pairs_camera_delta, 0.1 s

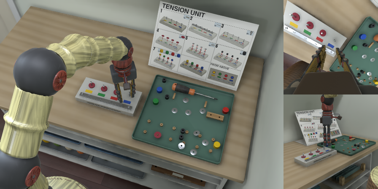R -64 0 1286, 3 56 83, 97 -21 11, 38. Camera 1153, -3 -56 -83

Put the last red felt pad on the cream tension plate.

position x=+33 y=+31 z=-22 rotation rx=-0.3 ry=+0.6 rz=+0.8 grip=+1
